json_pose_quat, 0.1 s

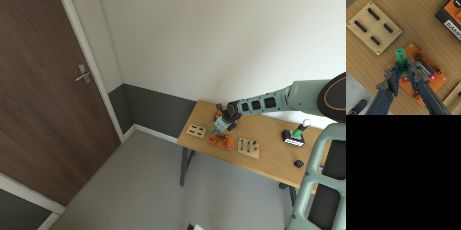R 583 246 85, 28 23 -93, 90 -39 17, 18. Base. Camera -9 179 699, 63 39 -67, 53 -85 0
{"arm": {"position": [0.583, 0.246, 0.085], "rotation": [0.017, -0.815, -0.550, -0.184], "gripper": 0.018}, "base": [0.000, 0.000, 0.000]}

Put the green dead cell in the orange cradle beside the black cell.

{"arm": {"position": [0.581, 0.231, 0.083], "rotation": [0.019, -0.768, -0.614, -0.182], "gripper": 0.012}}
